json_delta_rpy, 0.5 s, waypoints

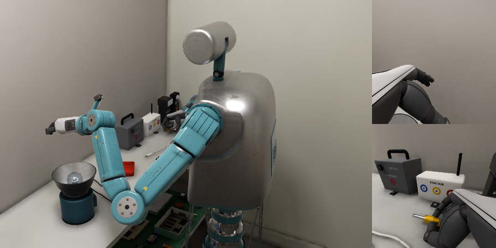R 425 -485 13, 4 66 -75, 100 -7 0, 3, tips 18 34 106, 18 58 107, 7 45 63. L 546 212 314, 45 -70 -55, -84 -54 -1, 96, tips 15 12 123, 21 -106 124, 4 -106 125. Base. Camera -183 1228 878, 26 -87 -41, -95 -30 4

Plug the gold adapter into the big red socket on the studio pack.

{"right": {"position": {"x": -15.8, "y": 2.5, "z": 21.0}, "rotation": {"roll": -0.2, "pitch": 0.0, "yaw": -13.4}, "grip": 0.00, "thumb": {"thumb_x": 0.7, "thumb_y": 11.0, "thumb_z": -6.6}, "index": {"index_x": 2.5, "index_y": -10.8, "index_z": -5.9}, "middle": {"middle_x": 0.0, "middle_y": 0.0, "middle_z": -0.5}}, "left": {"position": {"x": 0.2, "y": 0.1, "z": 0.1}}, "base": {"forward": -0.1, "left": 0.0, "turn_left": 0.0}}
